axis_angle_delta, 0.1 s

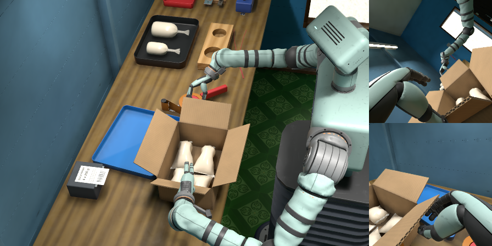R 513 -215 182, -12 70 -71, 99 17 0, 20, tips 13 23 105, 17 55 105, 4 55 105. L 436 186 226, 15 -65 -75, -17 73 -67, 81, tips 12 11 103, 18 -89 104, 3 -89 105. Base. Camera 126 1134 1585, 21 -64 -73, -96 -26 -5

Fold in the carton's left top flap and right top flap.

right position: -0.1 1.5 1.9; rotation: 0.99 0.03 0.14 0.1; gripper: 2.0; thumb: 0.0 0.0 -0.1; index: 0.0 0.0 0.0; middle: 0.0 0.0 0.0
left position: 0.0 -1.7 1.5; rotation: 0.91 0.19 -0.37 2.7; thumb: 0.0 -0.1 0.0
base: 0.0 0.0 0.0
